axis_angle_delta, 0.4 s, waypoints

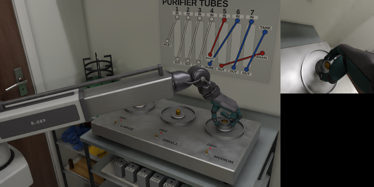R 654 -616 107, 0 1 -100, 50 -87 -1, 44, tips 15 14 122, 24 72 123, 6 74 123, -8 28 65, -17 31 56. Base. Camera -281 -905 706, 73 53 -44, 56 -82 -7

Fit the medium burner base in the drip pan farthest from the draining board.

position: 0.0 -0.1 0.3; gripper: 4.6; thumb: 0.0 -0.1 0.0; index: 0.0 0.1 0.0; middle: 0.0 0.1 0.0; ring: 0.0 -0.1 0.0; little: 0.0 0.0 0.1
base: 0.0 0.0 0.0
